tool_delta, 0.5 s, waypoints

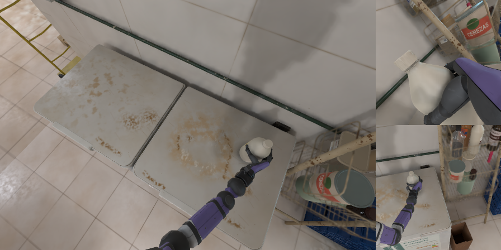R 354 746 164, 16 27 95, 98 4 -18, 93, tips 9 -8 122, 21 103 119, 3 100 123, -13 101 119, -28 97 101. Base. Camera 1811, 0 93 36, 100 0 0

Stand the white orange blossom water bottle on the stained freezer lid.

R497501501500500500500t500498499i500503499m500502500r500501500l500502499 B500500500
